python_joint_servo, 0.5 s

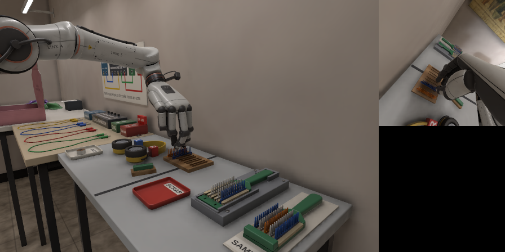R joints -6 40 57 -75 119 71, 716 -63 70, 0 0 -100, -26 -97 0, 9, tips 21 52 176, 34 82 178, 9 82 178, -14 57 94, -30 56 84. Torso joints 309. Camera 157 -544 285, 77 60 -22, 61 -79 -2
arm.servo_j([-0.106, 0.701, 0.994, -1.305, 2.073, 1.242])
arm.gripper.move(0.009)
arm.move_thumb(0.021, 0.052, 0.176)
arm.move_index(0.034, 0.082, 0.178)
arm.move_middle(0.009, 0.082, 0.178)
arm.move_ring(-0.014, 0.057, 0.094)
arm.move_little(-0.030, 0.056, 0.084)
torso.move(0.309)

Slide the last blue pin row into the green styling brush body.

arm.servo_j([-0.105, 0.703, 0.992, -1.293, 2.060, 1.250])
arm.move_thumb(0.021, 0.051, 0.177)
arm.move_index(0.034, 0.081, 0.178)
arm.move_middle(0.009, 0.081, 0.178)
